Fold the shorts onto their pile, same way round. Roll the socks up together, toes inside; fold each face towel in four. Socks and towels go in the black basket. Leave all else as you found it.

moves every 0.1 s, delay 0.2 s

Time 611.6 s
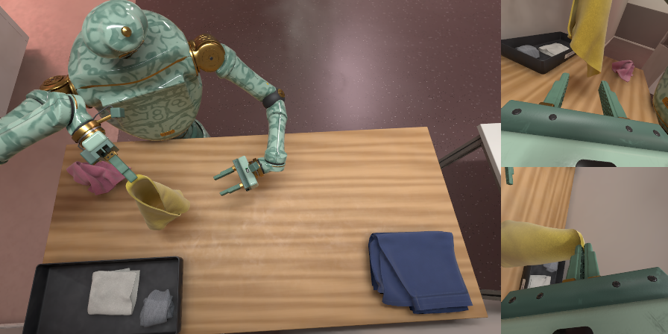C569 R429665305564547439534412468003e328658315 L470733322409514461461500592051e522738415

hold
hold
hold
hold
hold
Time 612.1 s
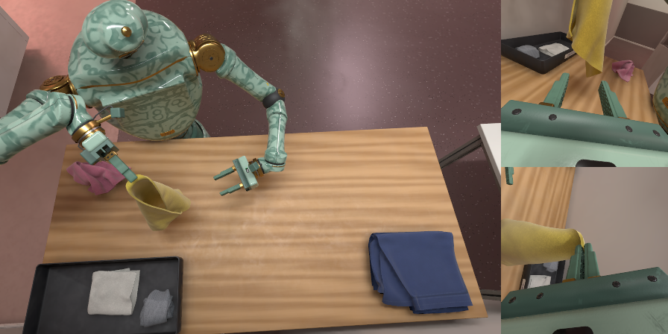C569 R429665305564547439534412468003e328658315 L470733322409514461461500592051e522738415

hold
hold
hold
hold
L498493495500499500497
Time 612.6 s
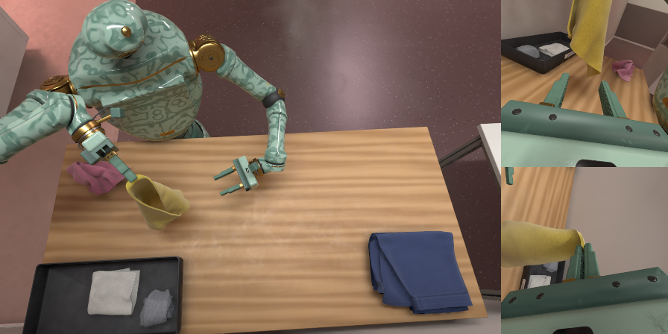C569 R429665305564547439534412468003e328658315 L470733322409514461461500592051e522738415

L496487490500498500500
L493482485500497499495
L492480481500497498492
L490481480500496499500
L489483481501496499496
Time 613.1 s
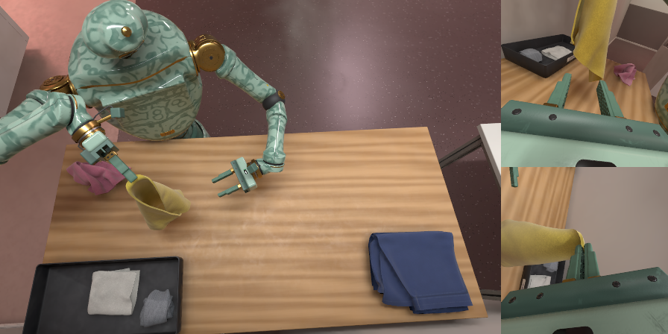C569 R429665305564547439534412468003e328658315 L468729318410515459458500591044e522737412

L487486482501496499500
L486487482500496499496
L486491483500495499500
L485493484501495499496
L484497485501497499500
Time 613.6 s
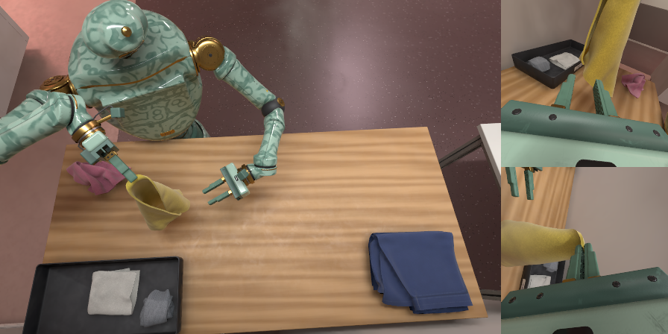C569 R429665305564547439534412468003e328658315 L463721309413517454453500588032e521734401

L483499485500498499496
L481502486
L480503488
L483504491
L488504494
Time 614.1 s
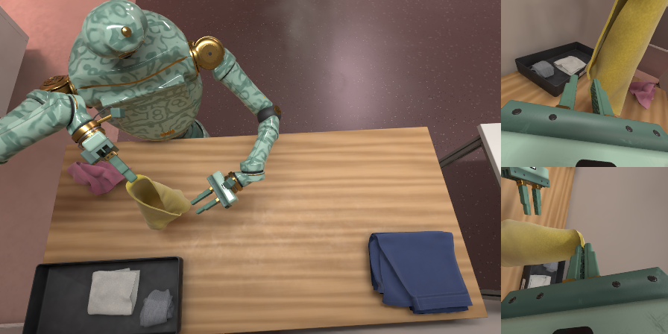C569 R429665304564547439534412468003e328658315 L453719299416519449448500586024e517734393

L493502497
hold
hold
hold
L497500500
